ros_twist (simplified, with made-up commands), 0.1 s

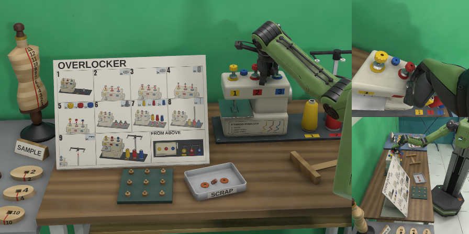R 562 -529 194, 0 0 -100, 30 -95 0, 9, tips 17 28 107, 18 62 109, 6 43 74, -10 40 66. Base. Camera -72 757 856, 54 -69 -48, -80 -60 -3

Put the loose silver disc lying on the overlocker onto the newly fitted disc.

twist: {linear: {x: 0.000, y: 0.000, z: 0.000}, angular: {x: 0.00, y: 0.00, z: 0.00}}
gripper: {position: 0.006}
thumb: {thumb_x: -0.002, thumb_y: 0.017, thumb_z: -0.010}
index: {index_x: 0.002, index_y: -0.014, index_z: -0.018}
middle: {middle_x: 0.006, middle_y: -0.002, middle_z: -0.023}
ring: {ring_x: 0.000, ring_y: -0.005, ring_z: -0.014}
cmd_vel: {linear: {x: 0.000, y: 0.000}, angular: {z: 0.00}}
